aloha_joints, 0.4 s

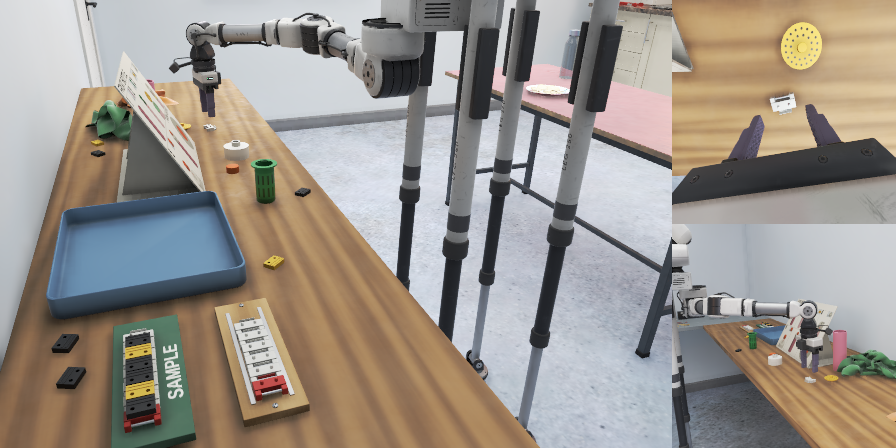R joints 80 96 -98 55 -80 87 -41, 647 -532 60, 0 0 -100, 27 -96 0, 59. Torso joints 581. Base. Camera 622 1181 501, -19 -87 -44, -98 21 0
[1.395, 1.683, -1.712, 0.966, -1.398, 1.521, -0.718, 0.54, 0.581, 0.000, 0.000, 0.000]

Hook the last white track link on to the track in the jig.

[1.395, 1.669, -1.719, 0.969, -1.406, 1.505, -0.716, 0.54, 0.581, 0.000, 0.000, 0.000]
